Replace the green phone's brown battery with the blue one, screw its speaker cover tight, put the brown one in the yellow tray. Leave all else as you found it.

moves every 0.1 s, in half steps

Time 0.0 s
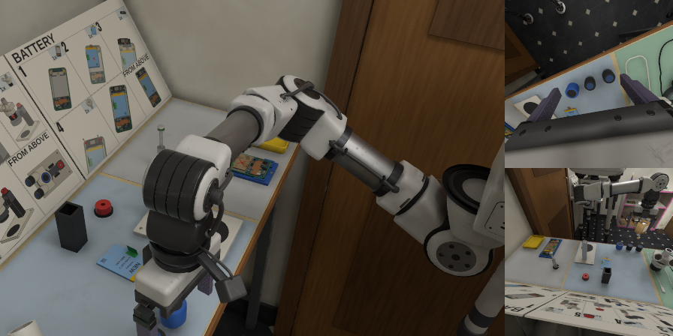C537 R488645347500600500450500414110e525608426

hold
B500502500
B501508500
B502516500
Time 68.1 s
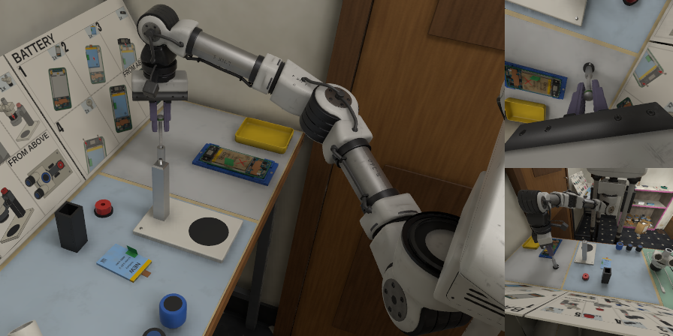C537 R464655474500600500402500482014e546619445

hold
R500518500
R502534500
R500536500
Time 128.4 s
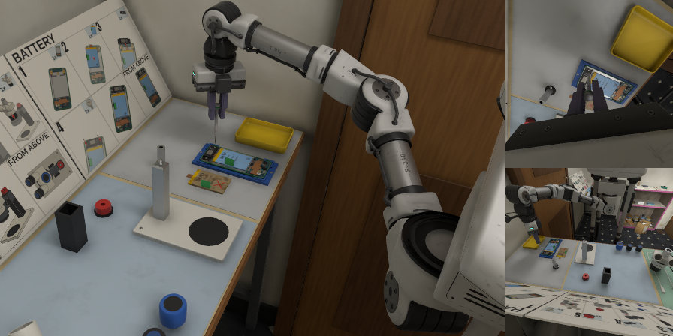C537 R493657494500600500595500531014e569615449

hold
R498508500
R498516500
R500518500
R500512502500504500500
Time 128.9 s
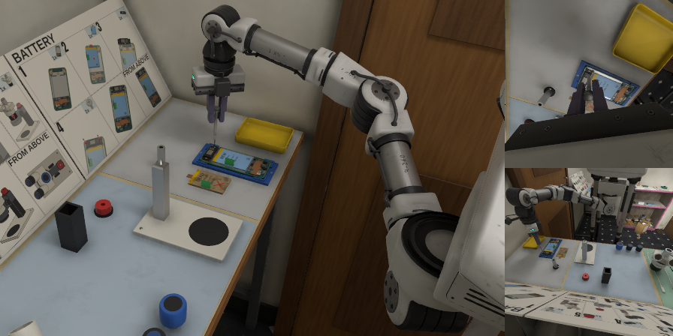C537 R493659494500600500595500531014e570616449

R500506502500526500500
R500506502500552500500
R500506502500584500500
R500506502500602500500
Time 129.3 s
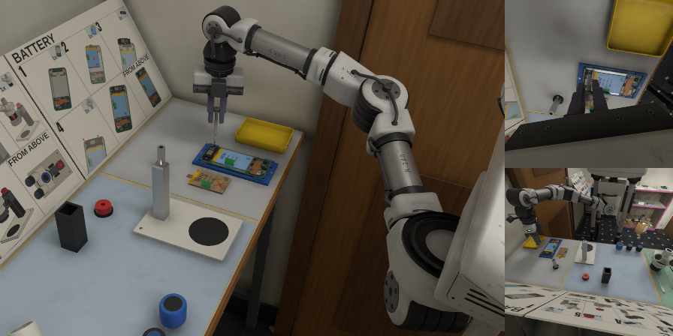C537 R493659495500600500599500486014e570614449

R500506502500592500500
R500504500500568500500
R500498500500536500500
R500490500500508500500
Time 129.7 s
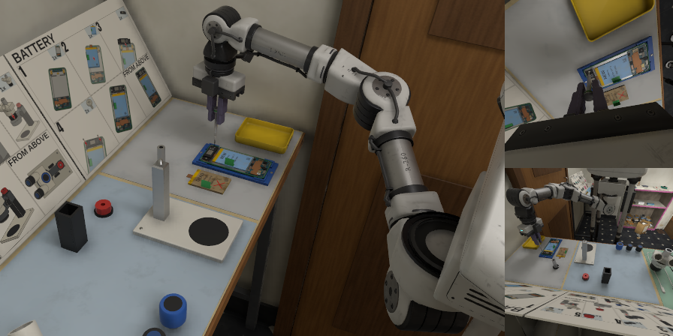C537 R493659495500600500586500448014e570613448

R500488500500476500500
R500490500500448500500
R500496500500416498500
R498496500500398500500
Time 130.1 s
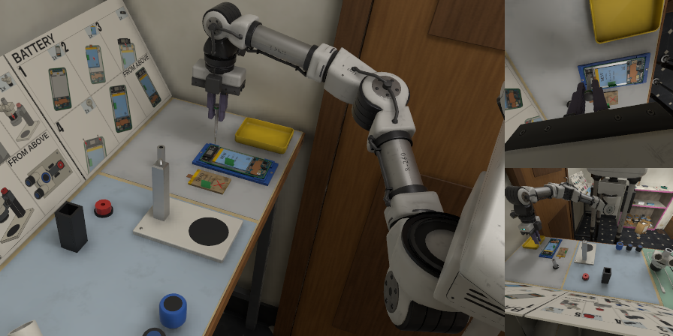C537 R493657495500600500598500481014e569613448

R498496498500410500500
R500496500500434500500
R500498500500464500500
hold
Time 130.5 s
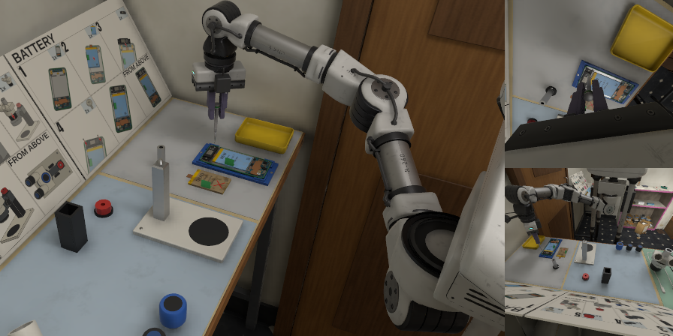C537 R493657495500600500595500531014e569615449

hold
hold
hold
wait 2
R499500496500476500500
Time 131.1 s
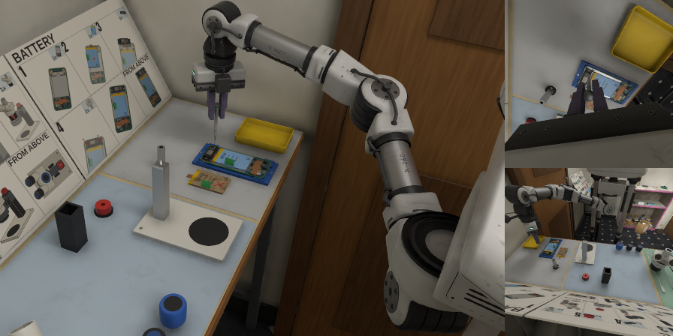C537 R493657495500600500594500533014e569615449

R499500494500450500500
R497500492500422500500
R497500490500400500500
R496500486500390500500
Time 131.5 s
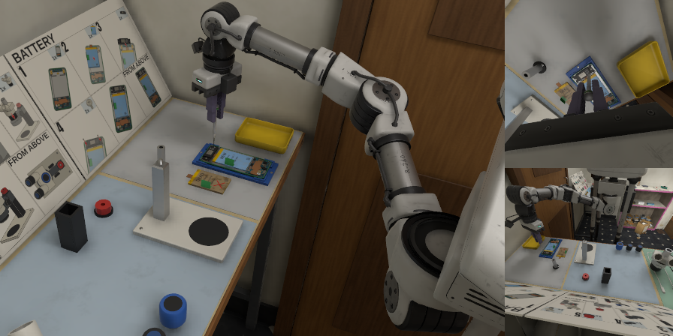C537 R492657492500600500549500587014e570617449

R496498486500388500500
R496498488500388500500
R496500488500386500500
R494500487500386500500
